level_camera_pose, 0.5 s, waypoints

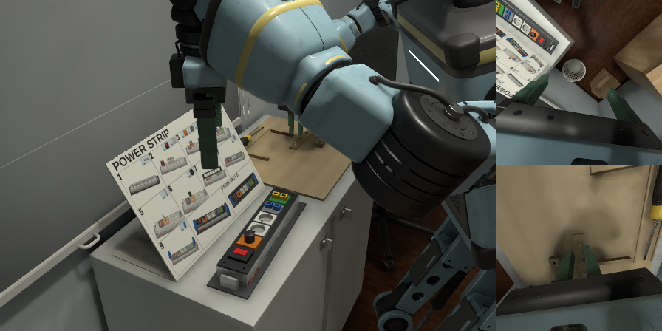R 137 684 1371, 0 100 0, -91 0 42, 20. L -56 294 574, 0 100 0, 1 0 -100, 110. Base. Camera 753, -1 51 86, 100 2 0
R534671593500600500409500542020 L486573394500600500501500400110 B500500500

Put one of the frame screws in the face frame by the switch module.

R534681593500600500409500542020
